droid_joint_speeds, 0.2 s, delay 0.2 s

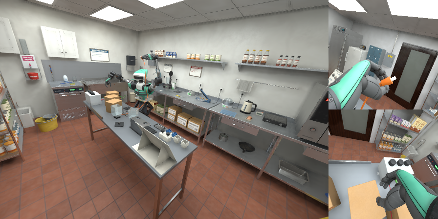R joints 145 65 -113 109 -91 96 -94, 467 -301 1194, -2 22 -97, 69 -70 -17, 31, tips 15 24 124, 24 70 125, 6 70 125, -10 41 66, -21 39 60. L joints 159 52 -60 78 -101 98 -102, 301 286 1671, 72 -57 -40, -69 -60 -39, 16, tips 14 -31 124, 23 -61 125, 6 -62 125, -10 -43 56, -22 -42 51. Torso joints 275. Base. Camera 1564 1535 1679, -77 -50 -38, -57 81 9

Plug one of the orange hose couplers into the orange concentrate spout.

[-0.02, -0.04, 0.01, -0.05, 0.08, 0.03, 0.09, 0.63, -0.001, -0.015, 0.000, 0.000, 0.014, 0.000, 0.000, 0.019, 0.000, 0.000, 0.000, 0.000, 0.000, 0.000, 0.000, -0.03, -0.01, 0.00, 0.03, -0.03, -0.08, 0.03, 0.99, 0.007, 0.000, -0.005, 0.005, -0.004, 0.000, 0.000, 0.000, 0.000, 0.000, 0.000, 0.000, 0.000, 0.000, 0.000, 0.000, 0.000, 0.000, 0.00]
